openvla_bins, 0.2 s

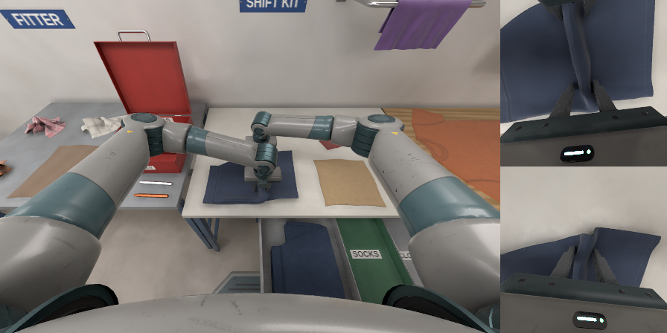R 45 -31 844, 0 47 88, 100 -1 1, 45. L 44 97 743, 0 48 88, 100 0 1, 45. Base. Head 0 51. Camera 843, 0 -62 -78

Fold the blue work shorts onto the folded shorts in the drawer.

128 128 128 128 128 128 89 129 127 128 128 128 128 89 128 128 128 128 128
